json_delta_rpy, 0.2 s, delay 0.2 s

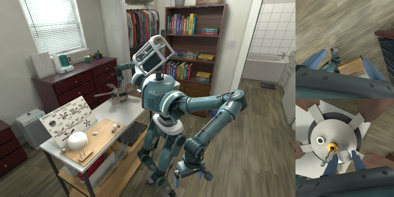R 50 -773 165, -1 1 -100, -40 -92 0, 40. L 210 528 231, 1 -1 -100, 99 -16 1, 110. Base. Camera 559 822 906, -41 -77 -49, -87 49 -4

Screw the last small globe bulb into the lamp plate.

{"right": {"position": {"x": 0.9, "y": 1.4, "z": 36.8}}}
